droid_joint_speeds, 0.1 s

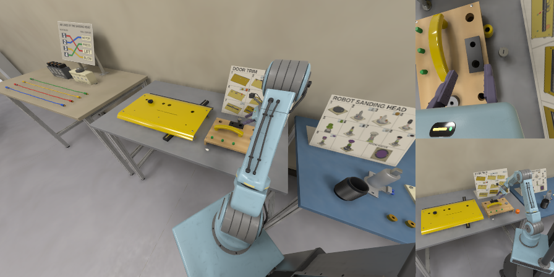R joints 51 35 -10 98 32 81 27, 442 -365 100, 55 43 -71, 62 -78 0, 52. Torso joints 428. Head -30 47. Camera 9 144 595, 59 -34 -73, -50 -87 0

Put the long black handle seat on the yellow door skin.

[0.01, 0.01, 0.00, -0.01, -0.01, 0.01, -0.01, 0.27, 0.000, 0.00, 0.00]
